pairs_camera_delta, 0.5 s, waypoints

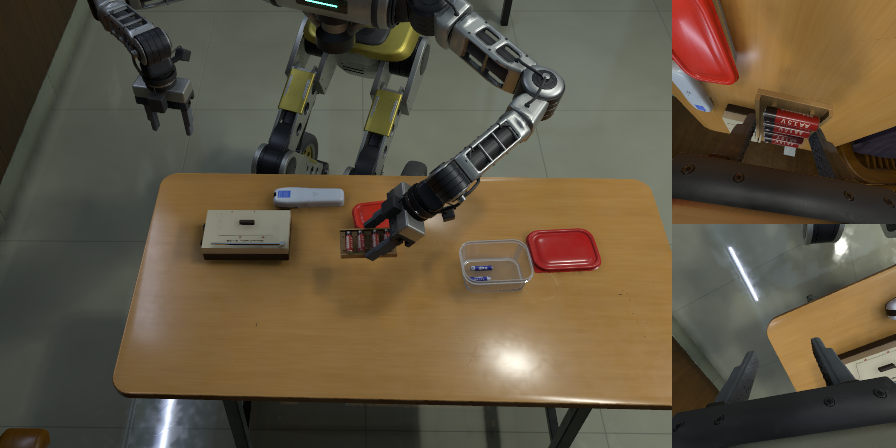R -353 -211 1576, 1 64 77, 98 16 -14, 66. L 70 30 1434, -63 50 59, 2 77 -63, 65. Base. Camera 1755, -1 -64 -77

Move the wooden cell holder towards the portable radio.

L: position x=-10 y=+22 z=+27 rotation rx=+0.0 ry=+0.3 rz=+0.4 grip=-4
